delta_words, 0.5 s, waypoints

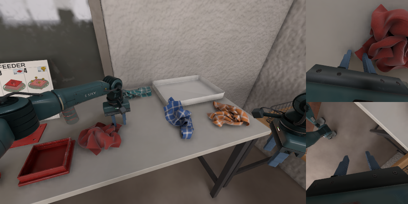R 382 386 261, 1 100 1, 42 -1 91, 51. L -161 451 479, 0 100 0, -95 0 -33, 34. Base. Head 0 34. Camera 1312, 0 56 83, 100 0 0

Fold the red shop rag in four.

R tipaway 0 L left 1 down 7 away 1 tipaway 0 B500500500
